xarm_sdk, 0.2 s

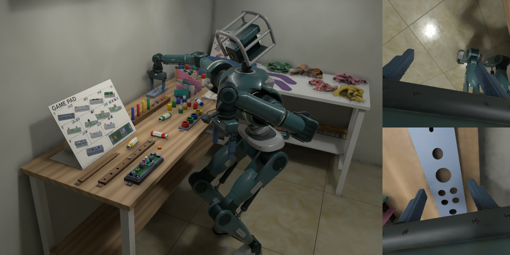R 240 -742 33, 1 1 -100, 69 -72 0, 75. L 352 432 237, 0 0 -100, 0 -100 0, 110. Base. Camera 877 1371 838, -35 -82 -44, -93 37 5
right.set_servo_cartesian([239.6, -742.0, 33.4, 179.9, -0.7, 43.8])
right.set_gripper_position(578)
left.set_servo_cartesian([351.9, 432.4, 236.7, 180.0, 0.0, 0.0])
left.set_gripper_position(850)
base.move(0.0, 0.0, 0.0)

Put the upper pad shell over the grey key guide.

right.set_servo_cartesian([240.3, -741.9, 24.0, 180.3, -0.8, 43.8])
left.set_servo_cartesian([351.9, 432.1, 236.6, 180.0, 0.0, 0.0])
